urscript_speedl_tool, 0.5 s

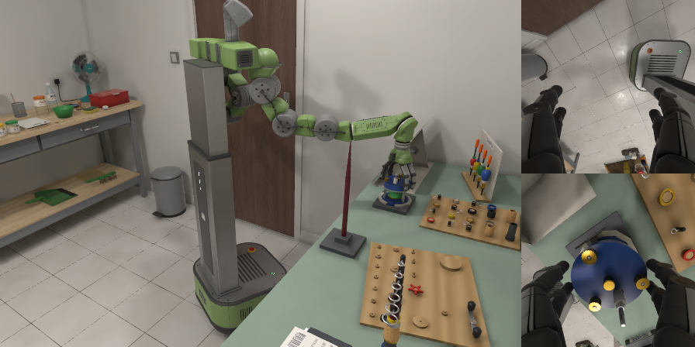R 557 713 1463, 0 100 0, 43 0 -90, 111, tips 19 -64 147, 18 63 147, -18 65 147, -18 -63 147. L -348 696 2166, 0 100 0, 48 0 -88, 126, tips 18 74 147, 18 -74 147, -18 -74 147, -18 74 147. Base. Camera 820, -1 41 91, 100 3 0

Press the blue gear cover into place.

speedl(in_tool([-0.005, -0.001, -0.074, 0.00, 0.01, -0.08]), a=5) # right
rq_move(64) # right
set_thumb([0.000, 0.022, 0.000]) # right
set_index([0.000, -0.021, 0.000]) # right
set_middle([0.000, -0.023, 0.000]) # right
set_ring([0.000, 0.020, -0.002]) # right
speedl(in_tool([0.000, 0.000, 0.000, 0.00, 0.00, 0.00]), a=5) # left
rq_move(0) # left
set_thumb([0.000, 0.000, 0.000]) # left
set_index([0.000, 0.000, 0.000]) # left
set_middle([0.000, 0.000, 0.000]) # left
set_ring([0.000, 0.000, 0.000]) # left
set_base([0.000, 0.000, 0.000])
